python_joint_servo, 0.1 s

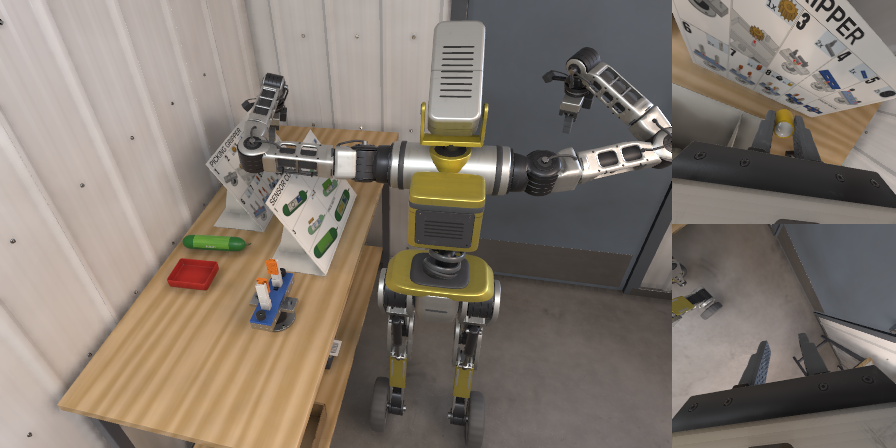R joints 112 76 -70 124 -78 115 -19, 335 -332 1182, 27 -10 -96, 88 -36 29, 40. L joints 63 103 -48 98 -96 93 -79, 325 593 1103, 18 25 -95, 95 22 24, 25. Torso joints 438. Base. Camera -1022 7 1883, 74 22 -63, 22 -97 -7
right.servo_j([1.949, 1.328, -1.221, 2.163, -1.360, 2.003, -0.334])
right.gripper.move(0.040)
left.servo_j([1.105, 1.791, -0.840, 1.718, -1.678, 1.632, -1.376])
left.gripper.move(0.025)
torso.move(0.438)
base.move(0.000, 0.000, 0.000)

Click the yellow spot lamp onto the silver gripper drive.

right.servo_j([1.949, 1.327, -1.221, 2.163, -1.360, 2.004, -0.333])
left.gripper.move(0.015)
base.move(0.002, 0.000, 0.020)
